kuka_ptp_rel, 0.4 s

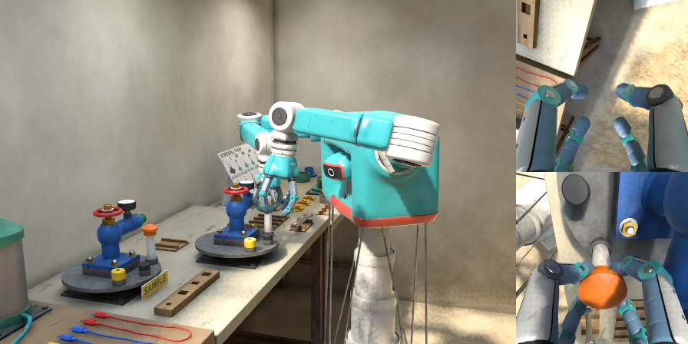R joints 83 46 -77 128 -93 88 -7, 319 -129 144, 1 -6 -100, 27 -96 6, 28, tips 0 -20 121, 20 0 121, 0 22 121, -21 0 121. L joints 68 93 -49 121 -79 91 -98, 386 378 276, 14 0 -99, -81 -58 -12, 44, tips 0 29 123, 28 0 123, 0 -28 123, -28 0 123. Torso joints 450. Base. Camera 624 1630 605, -15 -97 -19, -99 16 -2

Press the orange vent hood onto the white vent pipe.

R: PTP_REL {A1 -0.03, A2 -0.02, A3 -0.03, A4 -0.10, A5 0.06, A6 0.02, A7 -0.10}
R: GRIP(34.3)
R: SET_thumb({thumb_x 0.0, thumb_y -20.9, thumb_z 10.2})
R: SET_index({index_x 28.6, index_y -1.5, index_z 15.5})
R: SET_middle({middle_x 0.0, middle_y 29.9, middle_z 16.3})
R: SET_ring({ring_x -29.0, ring_y 0.0, ring_z 15.6})
L: GRIP(43.1)
